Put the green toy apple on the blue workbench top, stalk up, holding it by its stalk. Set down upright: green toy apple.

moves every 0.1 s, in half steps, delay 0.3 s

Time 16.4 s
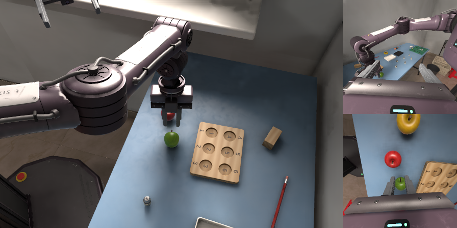C556 R497688366499598479600500497026e467594318 L440614394538520409408502462110e344629463

R497508495e498500512
R496502499e498498509
hold
hold
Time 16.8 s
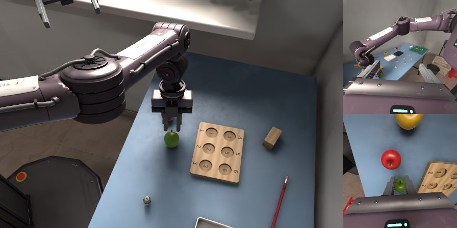C556 R497692364499597476600500496026e466594323 L440614394538520409408502462110e344629463

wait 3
R498498496
hold
R498498496
R498500496
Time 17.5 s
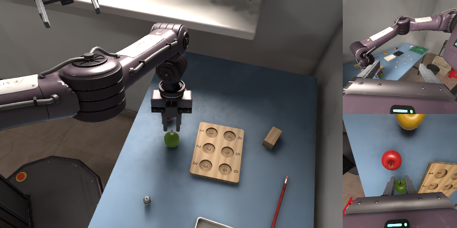C556 R497692365499597476600500496026e466593323 L440614394538520409408502462110e344629463

hold
hold
R498502496
R500504497500500500474
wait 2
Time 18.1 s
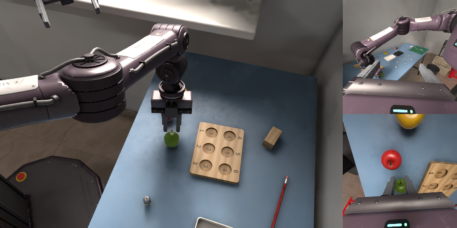C556 R497693364499597476600500496026e466593323 L440614394538520409408502462110e344629463

hold
hold
hold
hold
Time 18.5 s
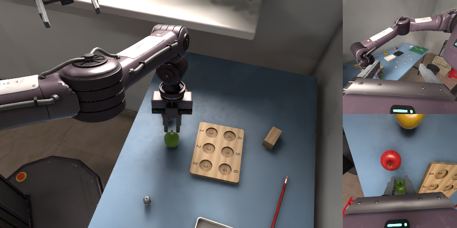C556 R497693364499597476600500496016e466594323 L440614394538520409408502462110e344629463

R497492497e499488507
R497484497e499480502
R498480499508500499500e508480475
R500480500520500498500
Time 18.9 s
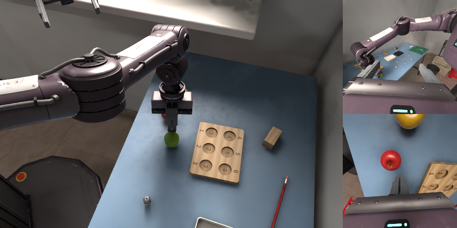C556 R497693364499597476600500496003e466594323 L440614394538520409408502462110e344629463

R500480500528500500500
R500480500534500500500
R497484500535500498500
R497482497535500498500
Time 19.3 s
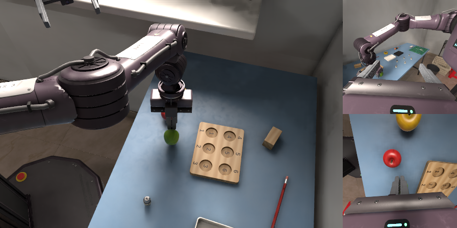C556 R497689365500599485600499497003e468589317 L440614394538520409408502462110e344630463

R498484496534500500500
R498488493536500501500
R498490490536500501500
R499490489535500498500
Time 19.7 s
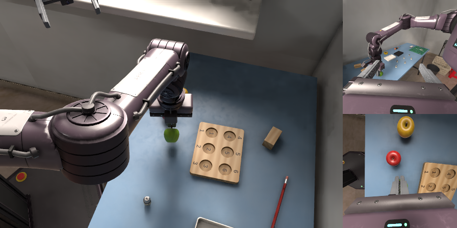C556 R497685365501599512600499496003e470588296 L440614394538520409408502462110e344630463

R498490490535500498500
R496492489534500500500
R499490489534500500500
R499490489535500498500
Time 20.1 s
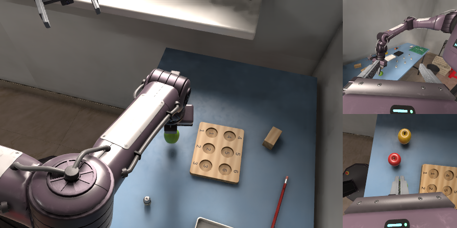C556 R497683363502593537600500496003e467590277 L440614394538520409407502462110e344630463

R497490487535500498500
R497488487535500498500
R499488489535500498500
R497490487534500500500
